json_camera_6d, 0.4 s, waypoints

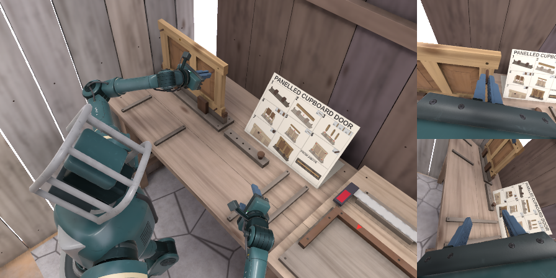R 129 187 1093, -3 -37 93, 46 -83 -31, 67. L -7 -258 1357, 68 -22 70, 63 66 -41, 7. Base. Camera 1170, 1 -66 -75
{"right": {"position": [0.129, 0.187, 1.093], "rotation": [-0.890, -0.415, -0.189, 0.456, -0.833, -0.313], "gripper": 0.067}, "left": {"position": [-0.007, -0.258, 1.357], "rotation": [0.367, -0.718, -0.591, 0.633, 0.659, -0.407], "gripper": 0.007}, "base": [0.000, 0.000, 0.000]}

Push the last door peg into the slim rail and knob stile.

{"right": {"position": [0.130, 0.187, 1.093], "rotation": [-0.891, -0.409, -0.196, 0.452, -0.835, -0.314], "gripper": 0.067}, "left": {"position": [0.004, -0.266, 1.364], "rotation": [0.366, -0.720, -0.590, 0.637, 0.656, -0.406], "gripper": 0.000}, "base": [0.000, 0.000, -0.001]}
